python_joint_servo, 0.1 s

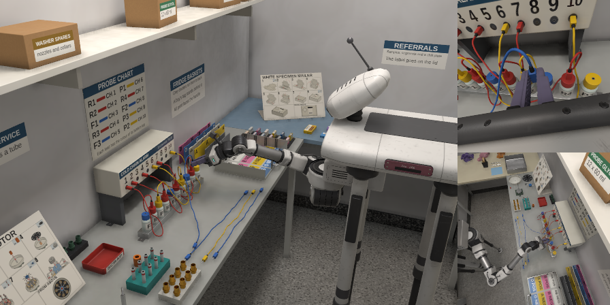R joints 77 75 -73 114 -119 52 23, 846 -129 1025, 87 22 -45, 25 -97 1, 11. Torso joints 598. Base. Camera 18 1495 1934, 34 -84 -43, -93 -38 0
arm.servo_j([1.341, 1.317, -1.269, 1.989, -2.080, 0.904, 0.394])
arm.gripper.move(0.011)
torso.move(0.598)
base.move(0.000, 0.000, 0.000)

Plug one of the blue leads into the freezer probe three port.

arm.servo_j([1.286, 1.287, -1.283, 1.895, -2.143, 0.848, 0.393])
arm.gripper.move(0.000)
